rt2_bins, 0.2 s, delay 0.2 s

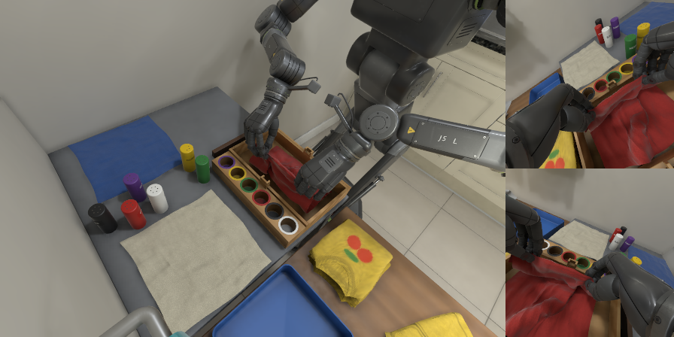R 448 59 88, 1 35 -94, 98 18 8, 0, tips 14 50 121, 23 57 125, 4 58 125, -13 52 122, -28 54 109. L 421 195 94, -5 -18 -98, -99 -10 7, 0, tips 18 -49 121, 20 -60 127, 4 -51 124, -12 -48 122, -27 -51 109. Base. Camera 755 425 608, -37 -50 -78, -86 50 8

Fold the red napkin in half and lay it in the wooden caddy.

0 121 127 123 128 128 128 255 128 128 128 128 128 128 128 128 128 128 128 128 128 128 128 120 127 124 128 128 128 255 128 128 128 128 128 128 128 128 128 128 128 128 128 128 128 128 128 128
